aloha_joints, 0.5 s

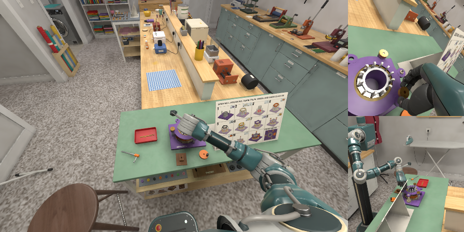R joints 28 37 -48 110 8 -107 96, 492 -202 118, 1 0 -100, 58 -81 0, 19, tips 15 29 124, 24 63 125, 6 64 125, -10 43 56, -22 42 51. Torso joints 873. Base. Head -10 50. Camera 129 -18 729, 63 -11 -77, -18 -98 0
[0.495, 0.654, -0.840, 1.928, 0.145, -1.863, 1.681, 0.20, 0.015, 0.029, 0.124, 0.024, 0.063, 0.125, 0.006, 0.064, 0.125, -0.010, 0.043, 0.056, -0.022, 0.042, 0.051, 0.873, 0.000, 0.000, 0.000, -0.176, 0.873]

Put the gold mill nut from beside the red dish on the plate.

[0.473, 0.653, -0.850, 1.961, 0.131, -1.895, 1.693, 0.04, 0.016, 0.044, 0.120, 0.023, 0.057, 0.123, 0.006, 0.053, 0.121, -0.010, 0.043, 0.056, -0.022, 0.042, 0.051, 0.873, 0.000, 0.000, 0.000, -0.175, 0.873]
